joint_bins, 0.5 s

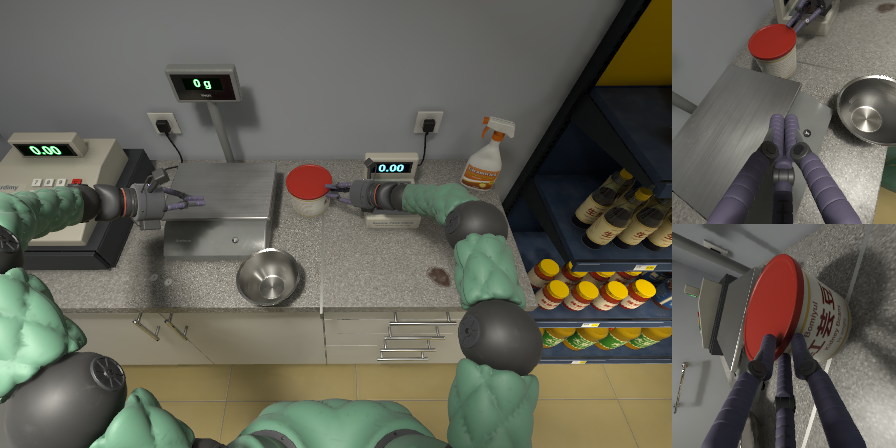R joints 6 64 15 58 77 44 76, 760 12 977, 44 82 -37, 68 -57 -46, 18. L joints 34 31 8 84 49 60 71, 606 339 1111, 45 -72 -53, -74 -63 22, 2. Torso joints 321. Camera 50 2 1783, 59 0 -81, -1 -100 0

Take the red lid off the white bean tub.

132 115 136 134 158 155 105 0 128 128 128 128 128 128 128 0 128
